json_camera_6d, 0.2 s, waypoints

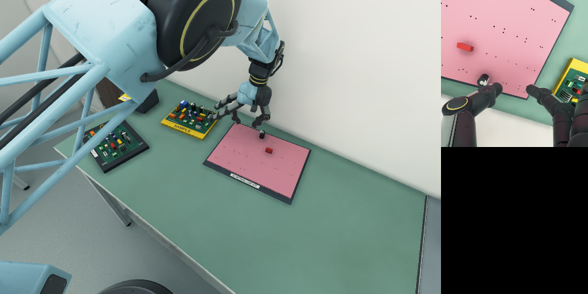R 101 -100 857, -11 64 76, -98 -22 4, 42, tips 0 -34 176, 30 122 159, 0 32 178, -30 124 157. Camera 674, 1 -66 -75
{"arm": {"position": [0.101, -0.100, 0.857], "rotation": [-0.191, 0.740, -0.645, -0.975, -0.219, 0.038], "gripper": 0.042, "thumb": [0.000, -0.034, 0.176], "index": [0.030, 0.122, 0.159], "middle": [0.000, 0.032, 0.178], "ring": [-0.030, 0.124, 0.157]}}

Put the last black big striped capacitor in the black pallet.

{"arm": {"position": [0.145, -0.093, 0.859], "rotation": [0.122, 0.752, -0.648, -0.987, 0.023, -0.159], "gripper": 0.042, "thumb": [0.000, -0.034, 0.176], "index": [0.030, 0.126, 0.156], "middle": [0.000, 0.032, 0.178], "ring": [-0.030, 0.124, 0.157]}}
